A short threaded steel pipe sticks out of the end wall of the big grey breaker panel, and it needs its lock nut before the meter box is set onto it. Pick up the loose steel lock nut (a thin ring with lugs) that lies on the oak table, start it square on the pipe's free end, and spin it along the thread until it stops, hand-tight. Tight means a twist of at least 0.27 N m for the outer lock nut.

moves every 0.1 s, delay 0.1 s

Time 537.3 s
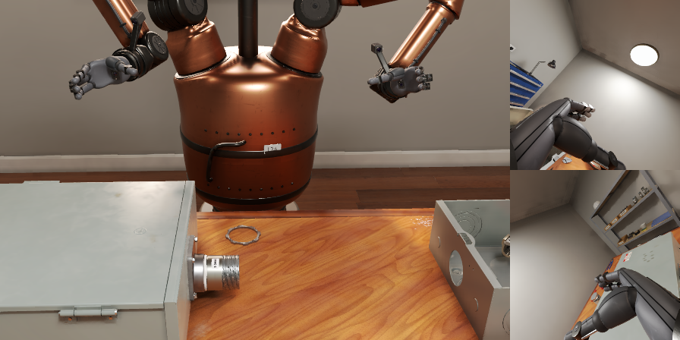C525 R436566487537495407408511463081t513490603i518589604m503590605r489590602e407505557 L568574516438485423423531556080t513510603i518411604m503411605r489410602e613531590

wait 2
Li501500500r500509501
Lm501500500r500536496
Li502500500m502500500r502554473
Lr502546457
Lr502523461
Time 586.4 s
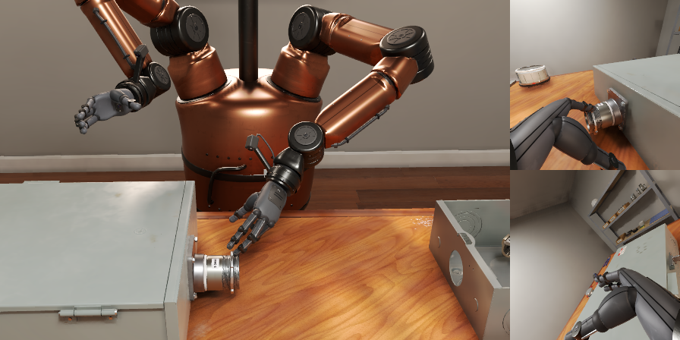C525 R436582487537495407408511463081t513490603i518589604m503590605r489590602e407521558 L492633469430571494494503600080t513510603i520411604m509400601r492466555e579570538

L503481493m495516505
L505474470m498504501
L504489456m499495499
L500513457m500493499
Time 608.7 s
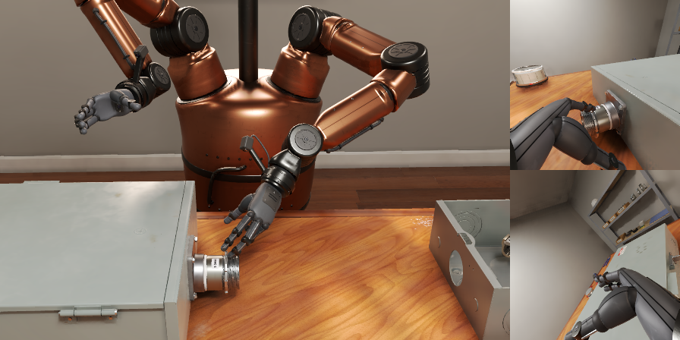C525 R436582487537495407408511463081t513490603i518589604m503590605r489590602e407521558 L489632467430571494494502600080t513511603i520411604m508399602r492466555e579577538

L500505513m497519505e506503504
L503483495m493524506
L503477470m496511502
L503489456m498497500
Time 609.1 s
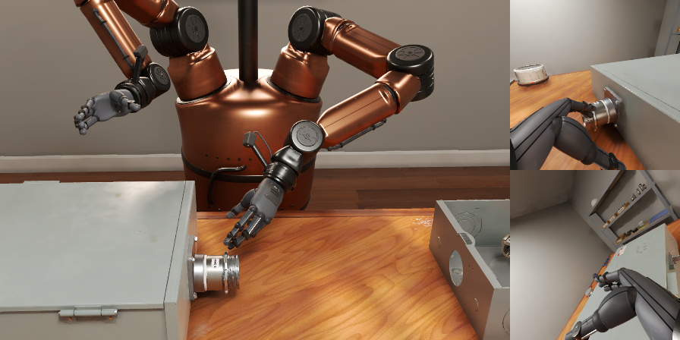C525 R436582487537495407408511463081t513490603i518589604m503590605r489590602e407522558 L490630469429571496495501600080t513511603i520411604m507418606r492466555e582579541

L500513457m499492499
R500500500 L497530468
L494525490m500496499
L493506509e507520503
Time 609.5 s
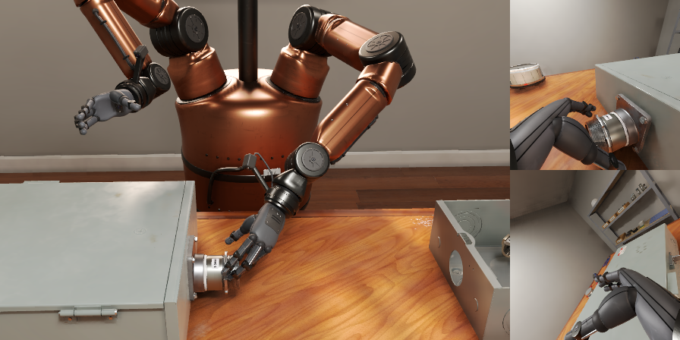C525 R436582487537495407408511463081t513490603i518589604m503590605r489590602e407522558 L490637453429571497496500600080t513511603i520411604m505412606r492466555e568570533

L497489519
L498482523
L498488531m501505501
L497498537m502507501
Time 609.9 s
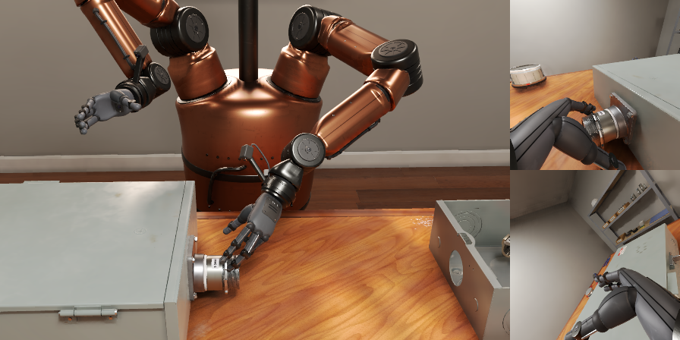C525 R436582487537495407408511463081t513490603i518589604m503590605r489590602e407521558 L489632460430571496495501600080t513511603i520410604m504404604r492466555e573575535

L497515535m501512503
L497523527m499516504
R500500499 L500505512m496522506e506503504
L504482496m492531509e501472497
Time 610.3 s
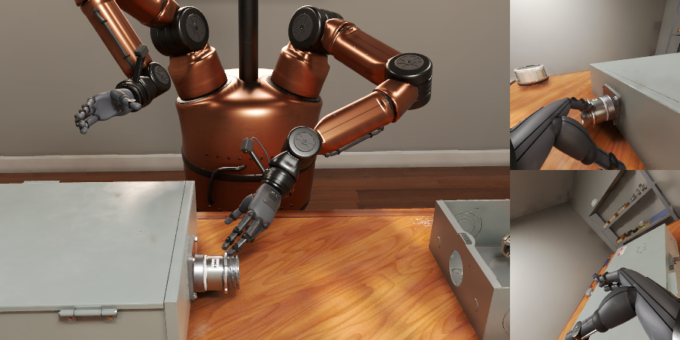C525 R436582487537495407408511463081t513490603i518589604m503590605r489590602e407521558 L489635471429571493494504600080t513511603i520411604m514390597r492466555e582583541

L504479475m493529506e487459488
L503489456m498503501e468463481
L500513456m499492499
L497530468m500489499
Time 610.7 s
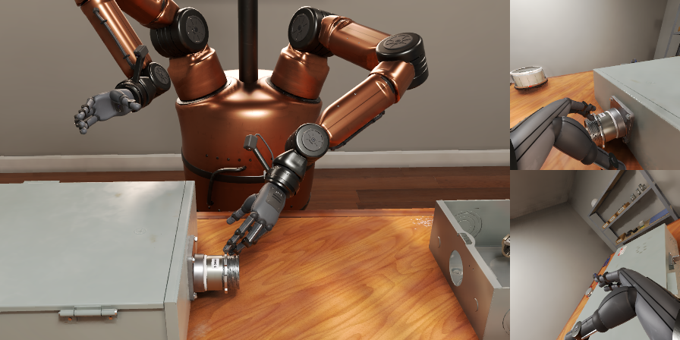C525 R436582487537495407408511463081t513490603i518589604m503590605r489590602e407522558 L490629458429571496495501600080t513510603i520411604m505420606r492466555e576572537

L495525490m500493499
L493506509
L496489519
L498482524
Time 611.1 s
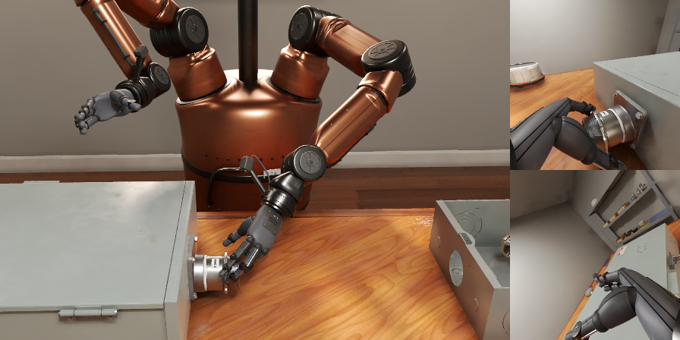C525 R436582487537495407408511463081t513490603i518589604m503590605r489590602e407521558 L489637455430571496495500600080t513511603i520411604m504406604r492466555e569575533

L497487531m502505501e524509512
L497499536m502506501e524519514
L497514534m502514503e519527514
L499520529m500524506e513527512
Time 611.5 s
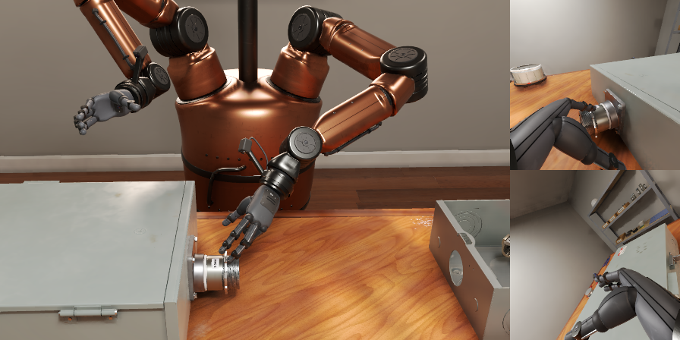C525 R436583486537495407408512463081t513490603i518589604m503590605r489590602e407521558 L488633467430571496495501600080t513511603i520411604m508389598r492466555e578579538

L504500516m496534511e509503506
R500499501 L507478500i498500500m494543513
L505479473i499500500m494536506
L502488457m497503501
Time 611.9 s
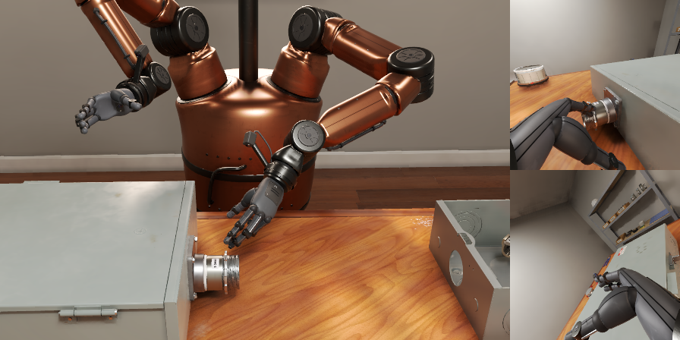C525 R436582487537495407408511463081t513490603i518589604m503590605r489590602e407521558 L490630469429571496495501600080t513510603i520411604m507419606r492466555e582580541

R500500500 L501494468m498489500
L501496488m499485500
Lm500491499
hold
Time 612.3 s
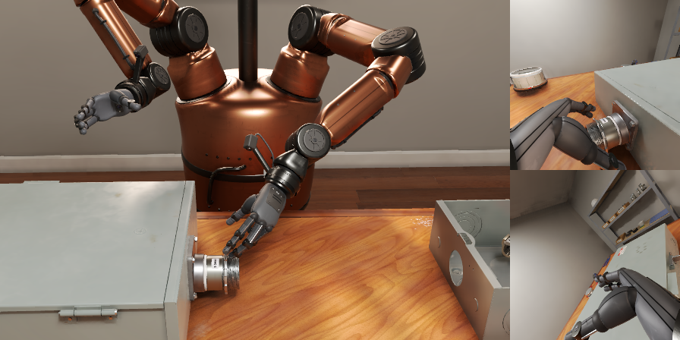C525 R436582487537495407408511463081t513490603i518589604m503590605r489590602e407521558 L491628458429571497495500600080t513511603i520411604m505413606r492466555e574569535

hold
L500500501
hold
L502502500501499502500
L504504497504499505500
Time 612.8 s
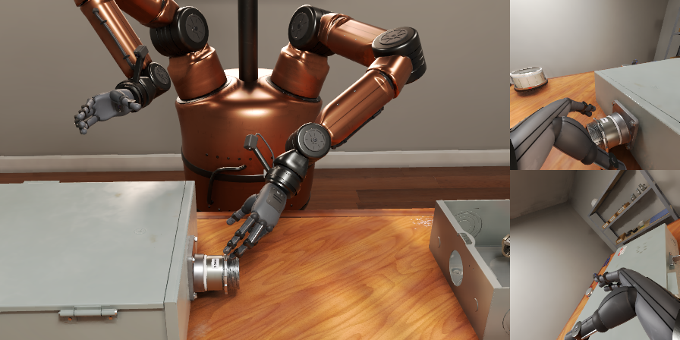C525 R436582487537495407408511463081t513490603i518589604m503590605r489590602e407521557 L491628458430571497495500600080t513511603i520411604m505410605r492466555e574569536

L505507495506499507500
L506508494507498508500
L507509494507497509500
L510507490507496511500
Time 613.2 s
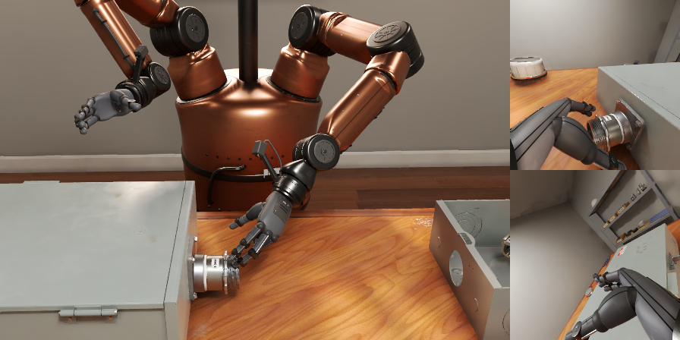C525 R436582487537495407408511463081t513490603i518589604m503590605r489590602e407521558 L492631457423564501494491599080t513511603i520411604m505410605r492466555e570565534

L513508488509496513500
L511509489510497514500
R500500500 L508513492511497514500
L504514494511497514500
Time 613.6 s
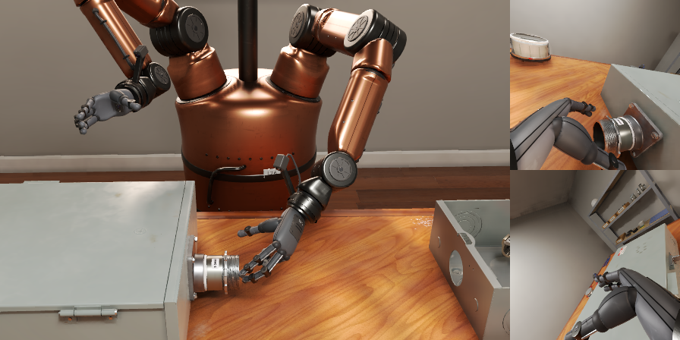C525 R436582487537495407408511463081t513490603i518589604m503590605r489590602e407521557 L497634452412548503491477597080t513511603i520411604m505410605r492466555e559560531

L498514497511497514500
L493514500511497513500
L492513500510496512500
L489509500507497509500
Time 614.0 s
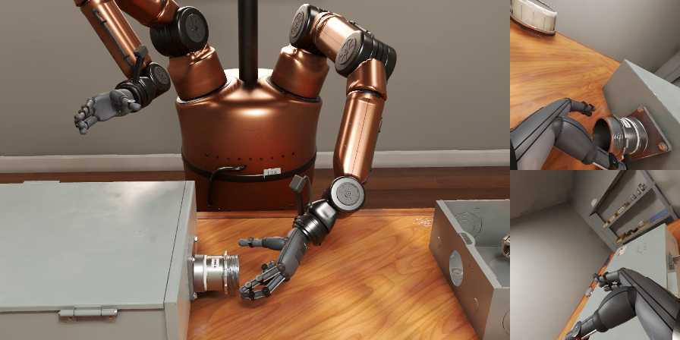C525 R436582487537495407408511463081t513490603i518589604m503590605r489590602e407521557 L496640451404528506494460591080t513511603i520411604m505410605r492466555e555570529

L487505500504498505500
L486501500
L489500499500500501500
L494500500
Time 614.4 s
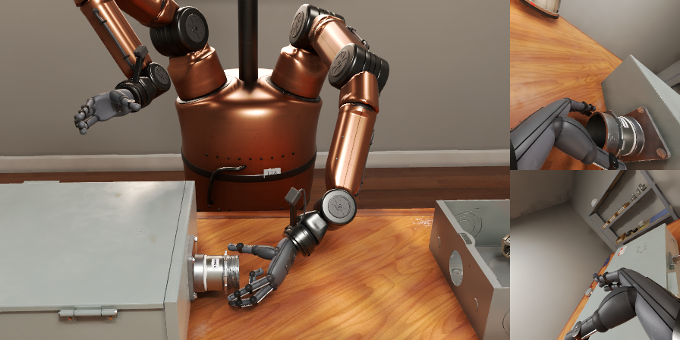C525 R436582487537495407408511463081t513490603i518589604m503590605r489590602e407521557 L491642451402519504495453588080t513511603i520411604m505410605r492466555e552575528

L498500500
hold
hold
Lt500498501i500501501m500501500
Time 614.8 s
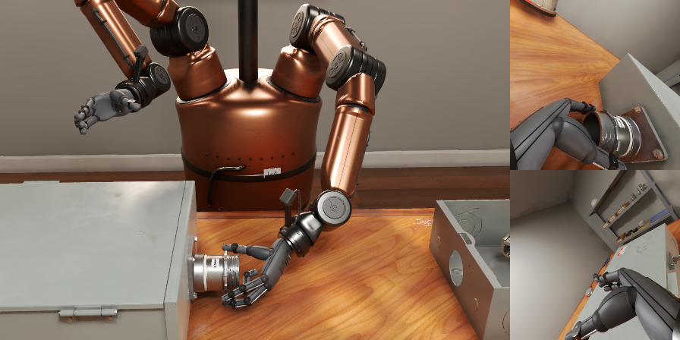C525 R436582487537495407408511463081t513490603i518589604m503590605r489590602e407521557 L489642450402518505496453588080t513511603i520411604m505410605r492466555e551576528

Lt500490501i500505501m500505500
Lt500491501
Lt500495501i500506501m500505500
Lt500500501i500505500m500505500
Li500505500m500505500
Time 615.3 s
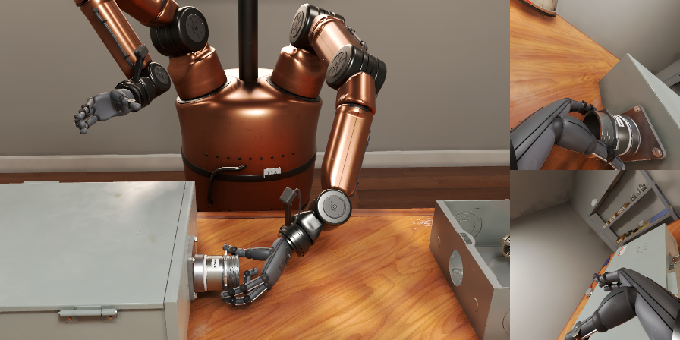C525 R436582487537495407408511463081t513490603i518589604m503590605r489590602e407521557 L489642451402518505496453588080t513508603i520416605m505415605r492466555e551576528

Li500504500m500505500
Li500504500m500505500
Li500505500m500505500
Li500499500m500505500
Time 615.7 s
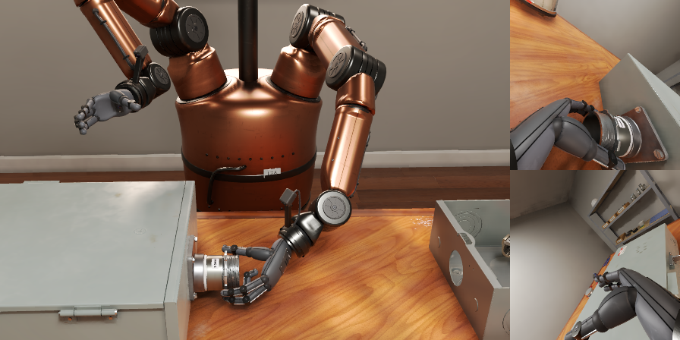C525 R436582487537495407408511463081t513490603i518589604m503590605r489590602e407522557 L489642450402518505495453588074t513508604i520422605m505421605r492466555e551576528

Li500499500m500505500
Lm500505500
Lt500495501i500502500m500502500
Lt500483503i500508500m500507499r500500498
Lt501470502i499514500m500513498
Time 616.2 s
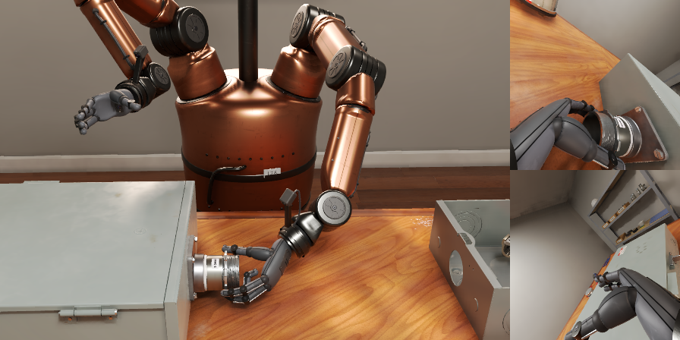C525 R436582487537495407408511463081t513490603i518589604m503590605r489590602e407521557 L489642450402518505495453588071t513508604i520422605m505425605r492466555e551576528

Lt501464500i499518500m500517497r500500497
Lm500517497
L500500501497500500500t501466498i498519499m500519496r500500498
L500500501493500500500r500500498
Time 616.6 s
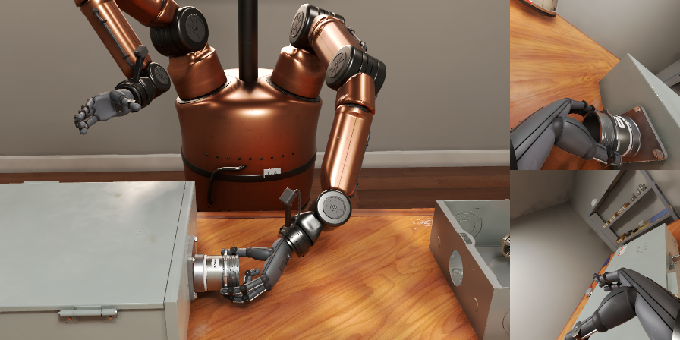C525 R436582487537495407408511463081t513490603i518589604m503590605r489590602e407521557 L489642450402518505496454589063t513501606i521424606m505426605r492466552e551576528

L500500501490500499500r500500498
L500500501489500499500t498467498r500500498
L501499501489500500500e508508502
L500500501488499500500t494467497i499519499r500499498
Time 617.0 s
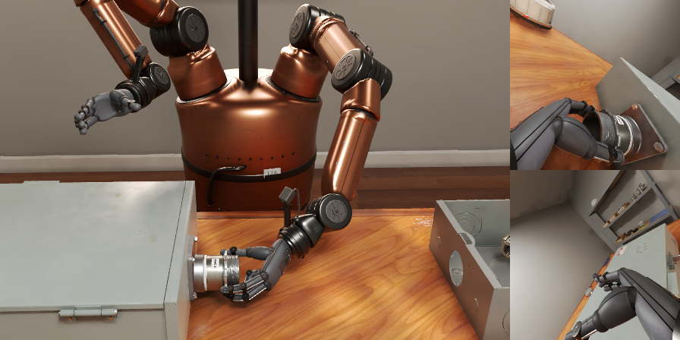C525 R436582487537495407408511463081t513490603i518589604m503590605r489590602e407522557 L489642451402520502496466594062t518500606i519424606m504426605r492466550e555578529

L500500501488499499500
L500500501488500499500t490467497r500499498
L500500501490500500500t488468497i500519499
Lt485468497r500499499
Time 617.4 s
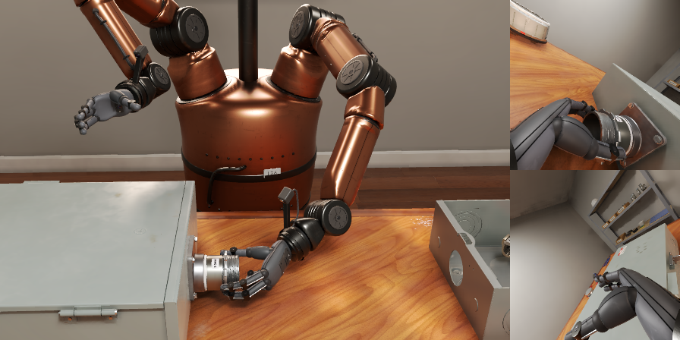C525 R436582487537495407408511463081t513490603i518589604m503590605r489590602e407521557 L489642450402520499495481598061t521499606i520424606m503426605r492465548e557582530

hold
Lt483468497i498515499m503520496r500499499
Lt485469497i498514499
Lt494486501i499507500m502509499
Lt501500500i500499500m500501500r500500501
Lt501502500i500498500m500498500
Lt499504500i500496500m500496500
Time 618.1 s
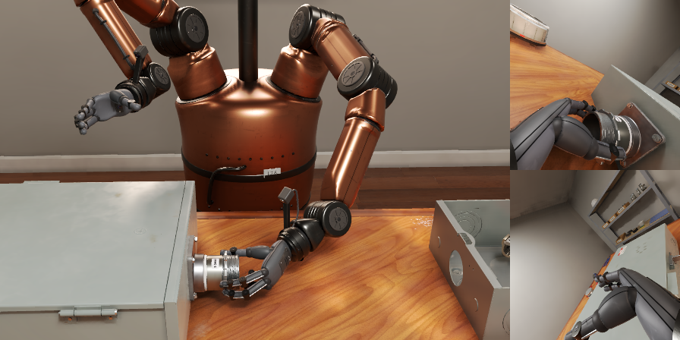C525 R436582487537495407408511463081t513490603i518589604m503590605r489590602e407522557 L489642451402520499495483598061t522500606i522426606m502425606r492464547e558583531

Lt495507499i499491500m501488500r500501502
Lt492509498i498490500m502487500r500502505
Lt491509497i498492499m503491499r500502506
Lt492506497m502498499r500501505
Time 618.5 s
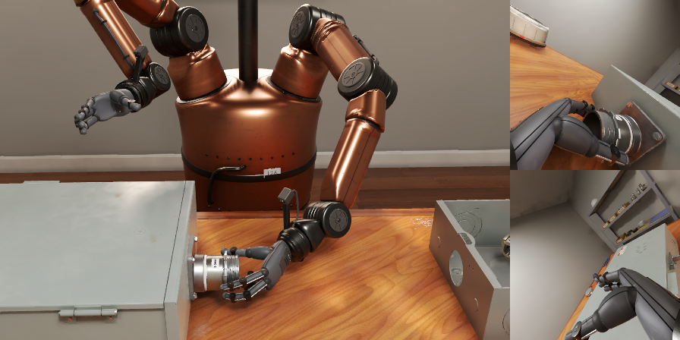C525 R436582487537495407408511463081t513490603i518589604m503590605r489590602e407522558 L489642451402520498495484599078t519507605i521416606m503415606r492465549e558583531

L503499500t496500500r500500503
L508499500t499497501m501501500r500500502
L516499501
L524499502500500499500
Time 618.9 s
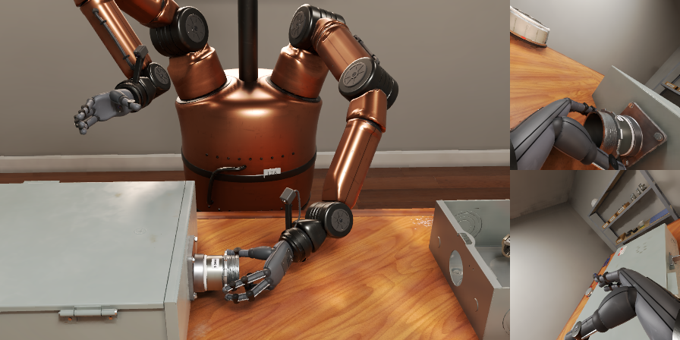C525 R436582487537495407408511463081t513490603i518589604m503590605r489590602e407521558 L491642451402520498495484599080t512511603i520416606m505413605r492466555e559583531

L529495504500500497500
L530488506499501493500
L529481509498502488500
L526474513498502484500
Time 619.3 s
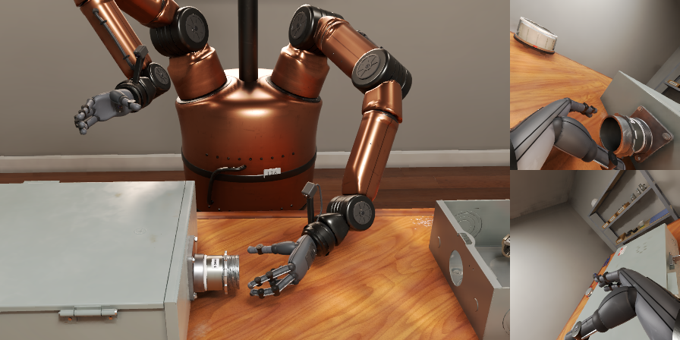C525 R436582487537495407408511463081t513490603i518589604m503590605r489590602e407522557 L502640452403525498494485599080t513509604i520416606m505413605r492466555e567577533

L525470515498502483500
L524470515498503482500e510445513
L519476512498503485500e503456511
L512483508498502490500e501470509
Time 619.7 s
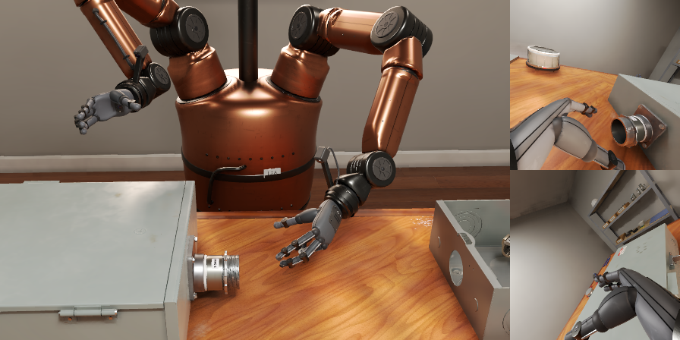C525 R436582487537495407408511463081t513490603i518589604m503590605r489590602e407522557 L514629459413549500494489599080t513508604i520416606m505413605r492466555e574556537

L507491505499501495500
L502496502500500498500
L500499500
hold
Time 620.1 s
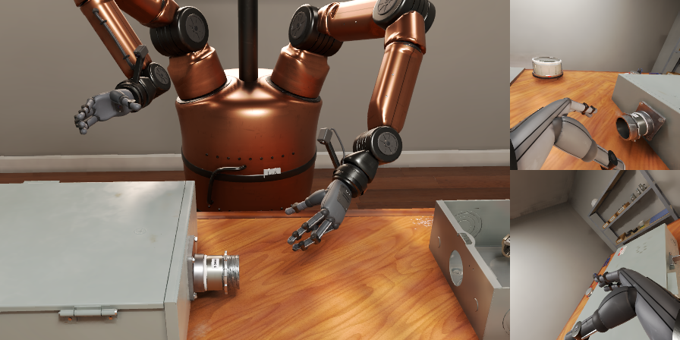C525 R436582487537495407408511463081t513490603i518589604m503590605r489590602e407522557 L518625461418557500494491599080t513508604i520416606m505413605r492466555e575548540

hold
hold
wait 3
L500499499
hold
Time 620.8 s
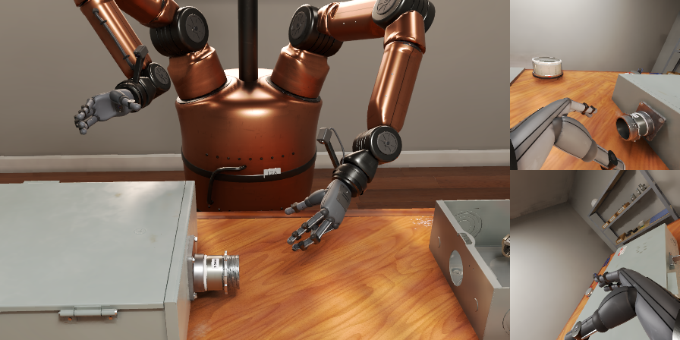C525 R436582487537495407408511463081t513490603i518589604m503590605r489590602e407521557 L518624461418557500494491599080t513508604i520416606m505413605r492466555e575547540

hold
L500500501
hold
hold
hold
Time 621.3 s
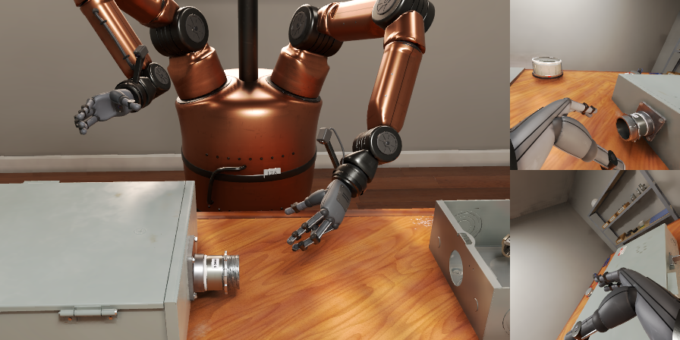C525 R436582487537495407408511463081t513490603i518589604m503590605r489590602e407521557 L517624461418557500494491599080t513508604i520416606m505413605r492466555e574548540

hold
hold
hold
hold
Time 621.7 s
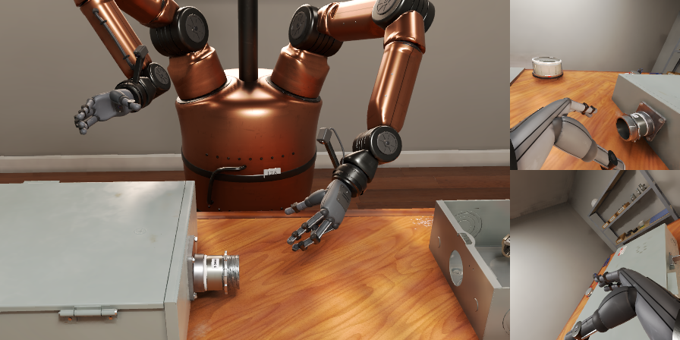C525 R436582487537495407408511463081t513490603i518589604m503590605r489590602e407521557 L517624461418557500494491599080t513508604i520416606m505413605r492466555e574548540

hold
hold
hold
hold
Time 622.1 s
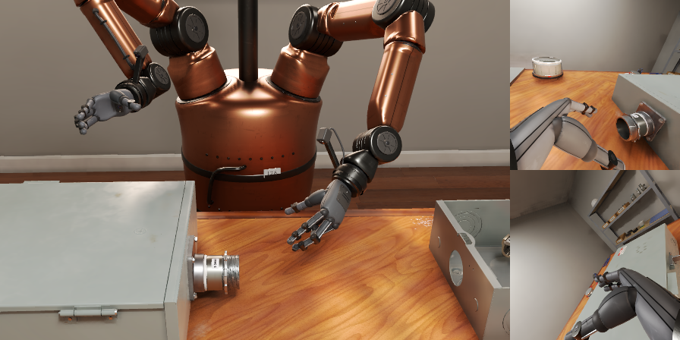C525 R436582487537495407408511463081t513490603i518589604m503590605r489590602e407521557 L517624461418557500494491599080t513508604i520416606m505413605r492466555e574548540

done
